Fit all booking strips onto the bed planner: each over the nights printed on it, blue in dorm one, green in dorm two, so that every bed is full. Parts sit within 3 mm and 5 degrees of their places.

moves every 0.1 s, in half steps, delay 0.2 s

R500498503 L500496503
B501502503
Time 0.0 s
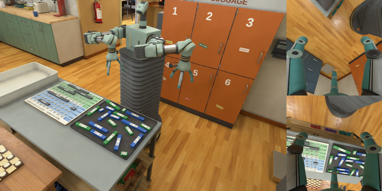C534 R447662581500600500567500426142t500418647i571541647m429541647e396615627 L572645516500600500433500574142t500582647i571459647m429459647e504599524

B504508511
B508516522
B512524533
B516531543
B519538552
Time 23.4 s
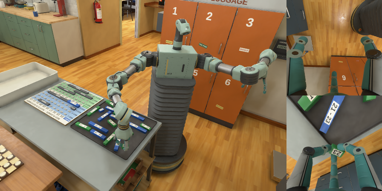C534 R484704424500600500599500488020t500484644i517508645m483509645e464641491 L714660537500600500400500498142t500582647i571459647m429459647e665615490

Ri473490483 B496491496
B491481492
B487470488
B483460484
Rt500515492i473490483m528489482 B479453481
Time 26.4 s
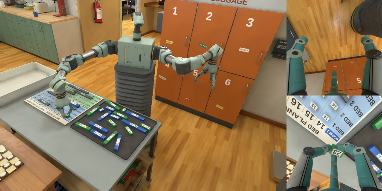C534 R379704485500600500594500467020t500484645i516509645m483509645e374641555 L628660545500600500402500519142t500582647i571459647m429459647e570615511

R466500561500504500500
R451502587500504500500
R436504614500506500500
R429504629500506500500t500512494m529491481
R425502636500508500500
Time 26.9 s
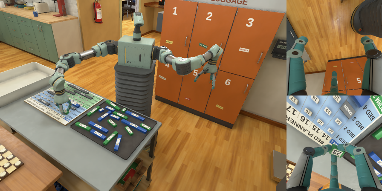C534 R371704499500600500594501465020t500484645i516509645m483509645e363641569 L628660545500600500402500519142t500582647i571459647m429459647e570614511

R424502638501508498500
R424500638501508498500t500511494m530490480
R424498635501506498500
R425496636500506500500
R425498636500506500500i470491481m530491482
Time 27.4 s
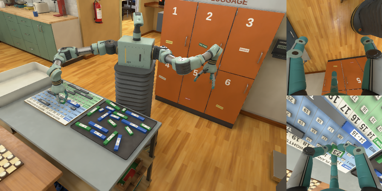C534 R353705530500600500591500459020t500484645i516509645m483509645e350639601 L628660545500600500402500519142t500582647i571459647m429459647e570615511

R425498636500508500500
R425496636501508498500
R425496636500508500500
R425496636500508500500
R425498636502508501500
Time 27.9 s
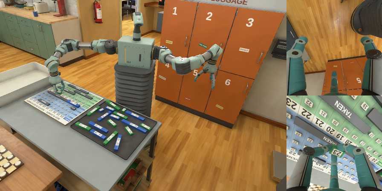C534 R336705562500600500589500454020t500484644i516509645m483510645e348630630 L628660545500600500402500519142t500582647i571459647m429459647e570615511

R426500635502508501500
R431506626500506500500t500510495m530491481e519472567
R440510609500504500500e517484551
R456514581500504500500e511496533
R473516553
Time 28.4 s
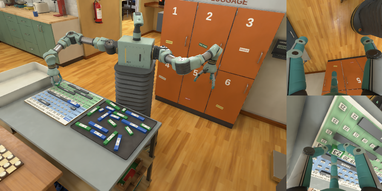C534 R319706591500600500586500449020t500484644i516509645m483510645e353622648 L628660545500600500402500519142t500582647i571459647m429459647e569615511

R488512526
hold
hold
hold
hold
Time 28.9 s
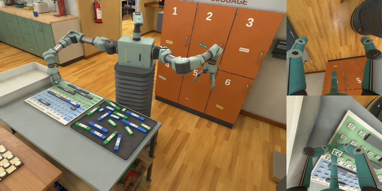C534 R315709598500600500586500448020t500484644i516509645m483510645e353622651 L628660545500600500402500519142t500582647i571459647m429459647e569615510

Rt500509496i470492481
hold
R503496500
hold
Rm531492481
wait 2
R506502500500506500500
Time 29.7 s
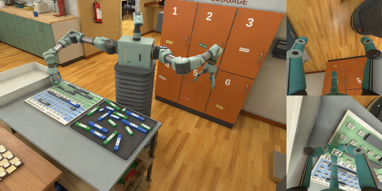C534 R315709598500600500586500448020t500484645i516509645m483510645e353622651 L628660545500600500402500519142t500582647i571459647m429459647e569615510

R507508498500512500500
R507514498
R503516500t499508496
R502514501i470493481
R502512501
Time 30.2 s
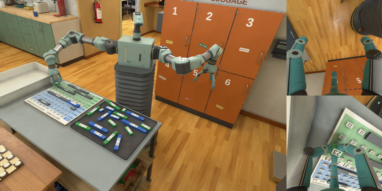C534 R316712597500600500583500444020t500484645i516509645m483510645e353623650 L628660545500600500402500519142t500582647i571459647m429459647e569615510

R502508501
R502506501t500506497i479491487m522490487
Rt500502499i491498496m509498496
R502500501t500499500i500501500m500501500
Rt500499500i501502500m499502500
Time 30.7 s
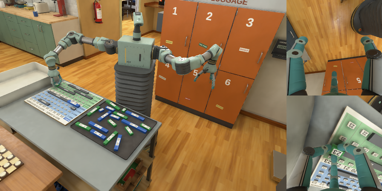C534 R316714597500600500583500444021t500483645i517509645m482509645e353623649 L628660545500600500402500519142t500582647i571459647m429459647e569615510

R502498501t500497500i502502500m498502500
Rt500497500i502501500
Ri502501500m499501500
Ri501501500
Rt500497500i501501500
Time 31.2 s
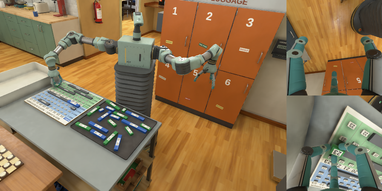C534 R316714597500600500583500444028t500479645i520511645m479511645e353623648 L628660545500600500402500519142t500582647i571459647m429459647e569615510

Rt500496501i502501501m499501501
R503492503t500496501i502501501
R503486503t500497501i502501501m498501501
R500476503t500498501
R503468500
R512468495499496502500
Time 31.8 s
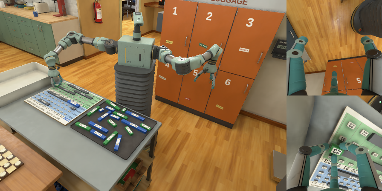C534 R316713598500600500583500444034t500475646i522513646m478512646e353623649 L628660545500600500402500519142t500582647i571459647m429459647e569615510

R527470484500492500500
R553476466500482500500
R578482449500474500500
R603490433500466500500
R619494423500462500500
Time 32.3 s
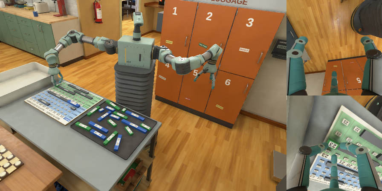C534 R322707593500600500587500450036t500474647i522513646m477513647e353621650 L628660545500600500402500519142t500582647i571459647m429459647e569615510

R626496418498460499500
R627496417498458499500
R626498418498458499500
R626498418500458500500
R626498418500458500500
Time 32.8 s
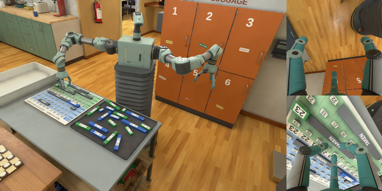C534 R349707575500600500598500479036t500474647i522513646m477513647e350625640 L628660545500600500402500519142t500582647i571459647m429459647e569615510

R624498417500458500500
R624496417498458499500
R624496417498458499500e506552368
R626496418498458499500e515544360
R626498418500458500500e528536348
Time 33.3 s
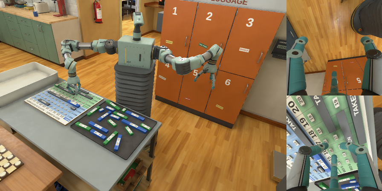C534 R378707555500600500599500513036t500474647i522513646m477513647e348638615 L628660545500600500402500519142t500582647i571459647m429459647e569615511

R626498418500458500500
R624498417500458500500
R626500418500460500500
R623502418498460499500
R614510426498462499500
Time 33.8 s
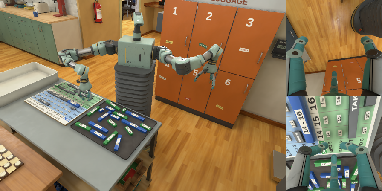C534 R407707535500600500589500545036t500474647i522513646m477513647e357645580 L628660545500600500402500519142t500582647i571459647m429459647e570615511

R597518436498466499500
R573528455500476500500
R547530469500484500500
R523522488
hold
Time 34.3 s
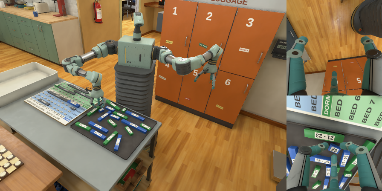C534 R430711520500600500575500567036t500474647i522513646m477513647e372649559 L628660545500600500402500519142t500582647i571459647m429459647e570615511

hold
R499498502498500499500
hold
R499500502t500501500i499499500m501500500
R496512502i499500500
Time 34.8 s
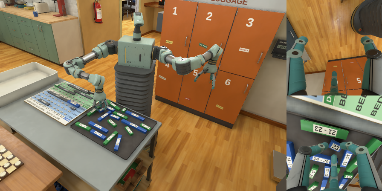C534 R432713519500600500573500568036t500474647i522513646m477513647e373650558 L628660545500600500402500519142t500582647i571459647m429459647e570615511

R495524503i499500500
R495526503i500501500
R497520503
Ri501500500
hold
